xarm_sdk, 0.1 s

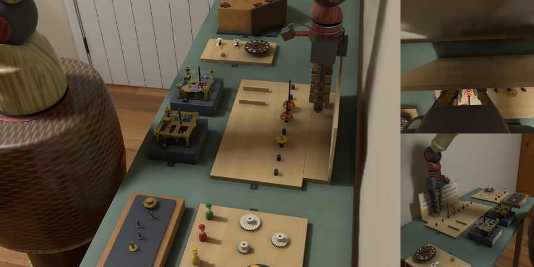R 663 100 37, -1 0 -100, -19 -98 0, 20. Camera 499 -851 744, -10 76 -64, 100 6 -8
arm.set_servo_cartesian([662.7, 100.1, 37.2, 180.0, 0.3, -10.7])
arm.set_gripper_position(127)

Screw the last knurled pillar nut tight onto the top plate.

arm.set_servo_cartesian([662.5, 100.1, 25.1, 180.0, 0.3, -10.7])
